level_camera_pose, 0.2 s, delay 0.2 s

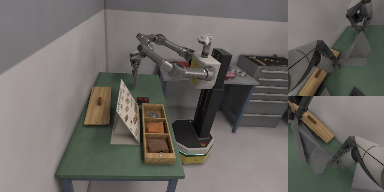R -53 627 1679, 0 100 0, -95 0 -30, 0, tips 18 46 133, 19 58 134, 7 49 68, -11 46 60. L -33 605 1488, 0 100 0, 91 0 -41, 0, tips 17 -43 135, 18 -57 136, 7 -48 68, -11 -47 60. Base. Camera 866, 4 51 86, 100 -7 0
R487657670500600500405500470000t500500500i500500500m500500500r500500500 L492651622500600500591500459000t500500500i500500500m500500500r500500500 B500500500

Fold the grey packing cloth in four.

Rt503523489i503477489 Lt504469486i505531484
